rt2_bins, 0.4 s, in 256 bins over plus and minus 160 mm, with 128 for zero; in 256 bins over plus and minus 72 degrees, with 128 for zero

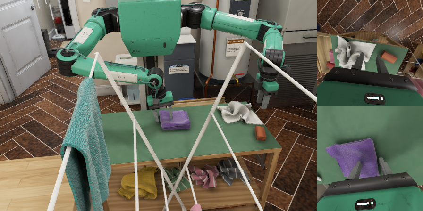R 537 18 867, 1 16 -99, -1 -99 -16, 55. L 606 437 946, -5 0 -100, 100 -2 -5, 38. Base. Camera 1498 -81 1531, -85 7 -53, 10 99 -4

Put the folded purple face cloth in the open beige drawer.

0 128 128 124 128 128 128 128 128 128 128 128 128 128 168 128 128 128
